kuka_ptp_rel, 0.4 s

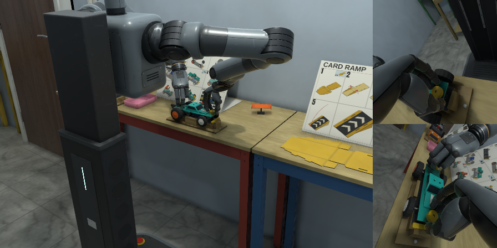R joints 53 81 -84 134 70 -27 -6, 417 -121 84, 1 2 -100, 30 95 2, 30, tips 16 24 123, 26 70 124, 6 70 124, -13 40 67. L joints 95 50 -127 96 -22 47 60, 416 60 85, 0 -1 -100, 67 75 -1, 30, tips 17 -24 123, 26 -70 124, 6 -70 125, -13 -40 66. Torso joints 694. Base. Camera -785 -937 673, 71 57 -41, 61 -79 -4

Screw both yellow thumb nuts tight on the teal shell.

R: PTP_REL {A1 2.25, A2 -8.37, A3 8.20, A4 -12.63, A5 36.20, A6 -20.53, A7 -51.42}
L: PTP_REL {A1 -1.62, A2 9.50, A3 -1.85, A4 13.15, A5 4.15, A6 -24.72, A7 15.69}
L: GRIP(30.3)
SET_torso({t1 3.0})
